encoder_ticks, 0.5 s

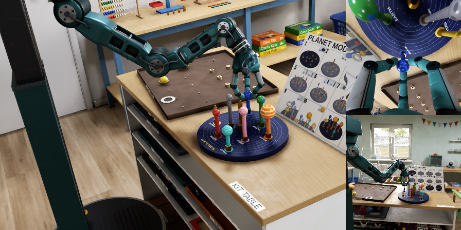R joints 25 46 75 -20 -86 -153, 582 -277 98, 0 0 -100, -55 84 0, 25, tips 0 -22 152, 17 10 152, -18 10 152. Torso joints 602. Base. Camera -9 -1519 755, 22 86 -46, 94 -31 -12
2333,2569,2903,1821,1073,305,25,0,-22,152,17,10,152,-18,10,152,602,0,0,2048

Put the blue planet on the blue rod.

2333,2559,2894,1820,1093,313,11,0,-14,149,9,3,148,-10,1,147,602,0,0,2048
